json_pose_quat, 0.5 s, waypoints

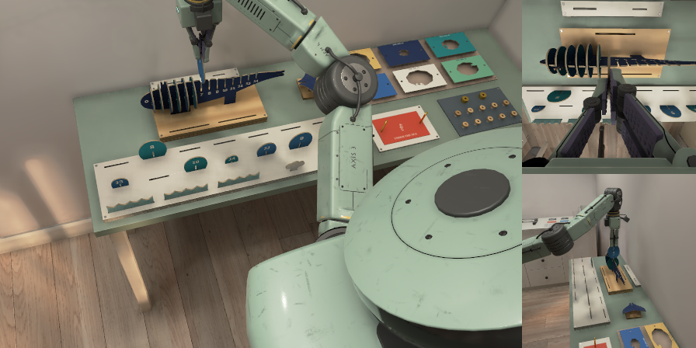R 813 79 206, 0 -1 -100, -1 -100 1, 2. Base. Camera 48 266 971, 47 -24 -85, -31 -94 9
{"arm": {"position": [0.813, 0.079, 0.206], "rotation": [0.006, 1.000, -0.003, 0.002], "gripper": 0.002}, "base": [0.000, 0.000, 0.000]}

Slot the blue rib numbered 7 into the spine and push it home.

{"arm": {"position": [0.814, 0.079, 0.178], "rotation": [0.006, 1.000, -0.004, 0.001], "gripper": 0.000}}
